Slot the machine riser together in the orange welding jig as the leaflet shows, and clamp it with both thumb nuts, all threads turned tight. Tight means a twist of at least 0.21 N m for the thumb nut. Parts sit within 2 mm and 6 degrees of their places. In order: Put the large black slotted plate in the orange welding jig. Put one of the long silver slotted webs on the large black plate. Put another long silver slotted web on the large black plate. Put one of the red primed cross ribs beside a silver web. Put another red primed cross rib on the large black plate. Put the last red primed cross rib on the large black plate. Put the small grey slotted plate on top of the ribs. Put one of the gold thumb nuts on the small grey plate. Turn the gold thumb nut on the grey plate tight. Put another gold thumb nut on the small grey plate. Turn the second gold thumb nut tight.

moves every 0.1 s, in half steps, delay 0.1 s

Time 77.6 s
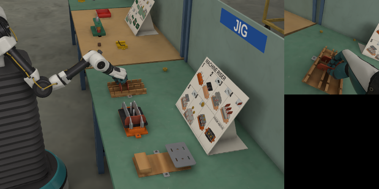C530 R473726680501594534597491522000t515538624i524554626m506554625r490540565l479539558e377711639

Rt502511496m500495497r500500497
Ri499494497r500500497l501501497
hold
Rr500500497
R496486502i499495498r500500497l500500498
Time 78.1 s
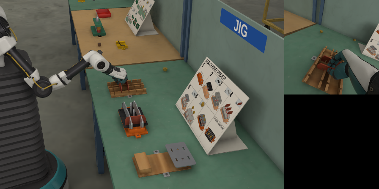C530 R473726680501594534597491522000t515539624i524553625m506554625r490540560l479540554e376711639

R496472502
R498456501
R498440501t501511497r500501498l500501498
R500422496500502500500
R500406488500506500500
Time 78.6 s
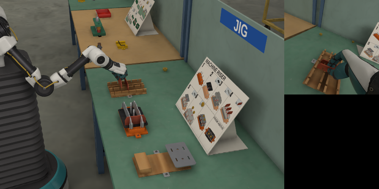C530 R473717680501594534597491522000t515539624i524553625m506554625r491541557l479540552e379710640

R502410471500516500500r499501499l500501499
R505432451500528500500
R508462436500536500500
R512482430500540500500r500502499
R513494431500540500500
